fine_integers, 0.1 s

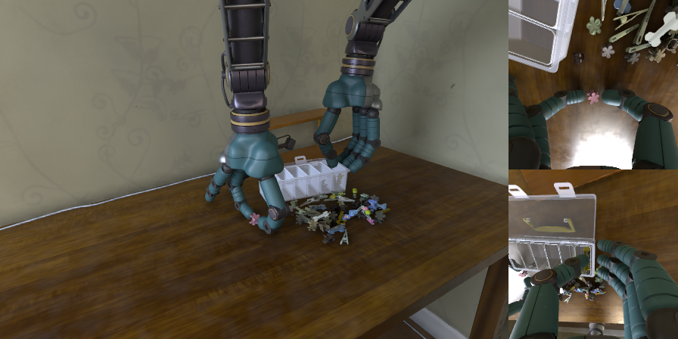R 885 -212 78, 3 14 -99, -22 -96 -14, 18, tips 0 -25 232, 37 22 235, 0 21 235, -37 21 235. L 834 98 2, 1 0 -100, -99 -12 -1, 33, tips 0 32 208, 37 -164 207, 0 -29 210, -37 -164 207. Camera 224 411 425, 82 -42 -38, -48 -88 -5
88543,-21165,7811,-29816,3378,-157,1784,0,-2467,23159,3685,2172,23481,0,2147,23481,-3685,2149,23481,83435,9812,205,-23477,20837,-112,3253,0,3225,20770,3685,-16400,20679,0,-2858,21042,-3685,-16400,20679

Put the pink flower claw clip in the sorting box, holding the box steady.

88592,-21033,7298,-29819,3382,-166,913,0,-2066,23159,3685,1573,23479,0,1547,23479,-3685,1550,23479,83451,9953,119,-23470,20833,-121,2471,0,2823,20772,3685,-16349,20643,0,-2360,21041,-3685,-16349,20644
